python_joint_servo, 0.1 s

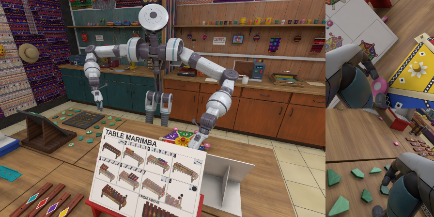R joints 16 89 -42 128 64 -27 3, 422 -350 915, 1 0 -100, 74 67 0, 31, tips 24 22 136, 24 94 137, 9 54 93. L joints 39 70 -54 90 75 -32 -5, 624 508 822, -1 1 -100, -94 34 1, 20, tips 24 -30 134, 25 -85 135, 8 -56 79. Torso joints 560. Base. Camera 1439 609 1536, -85 -32 -43, -35 94 1
right.servo_j([0.285, 1.545, -0.729, 2.226, 1.113, -0.478, 0.053])
right.gripper.move(0.031)
right.move_thumb(0.024, 0.022, 0.136)
right.move_index(0.024, 0.094, 0.137)
right.move_middle(0.009, 0.054, 0.093)
left.servo_j([0.678, 1.220, -0.942, 1.562, 1.302, -0.563, -0.088])
left.gripper.move(0.020)
left.move_thumb(0.024, -0.030, 0.134)
left.move_index(0.025, -0.085, 0.135)
left.move_middle(0.008, -0.056, 0.079)
torso.move(0.560)
base.move(0.000, 0.000, 0.000)

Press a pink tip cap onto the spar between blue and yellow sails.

right.move_index(0.024, 0.093, 0.137)
right.move_middle(0.009, 0.055, 0.093)
left.servo_j([0.678, 1.222, -0.942, 1.561, 1.304, -0.562, -0.090])
left.gripper.move(0.005)
left.move_thumb(0.025, -0.046, 0.128)
left.move_index(0.028, -0.069, 0.128)
left.move_middle(0.009, -0.056, 0.079)
